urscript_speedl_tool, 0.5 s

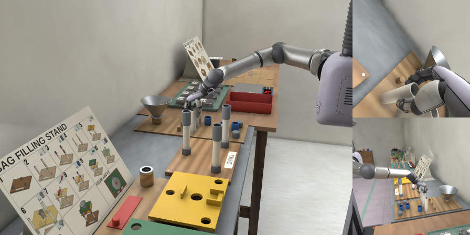R 68 528 1362, 1 100 1, -96 0 29, 28, tips 13 18 105, 20 59 105, 5 59 105, -8 34 55. Base. Camera 617, 0 37 93, 100 1 0

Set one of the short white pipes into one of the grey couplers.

speedl(in_tool([-0.001, 0.001, 0.011, 0.00, 0.00, 0.00]), a=5)
rq_move(235)
set_thumb([0.001, 0.013, -0.003])
set_index([-0.001, -0.007, 0.000])
set_middle([0.000, -0.009, 0.000])
set_ring([0.000, 0.000, 0.000])
set_base([0.000, 0.000, 0.000])
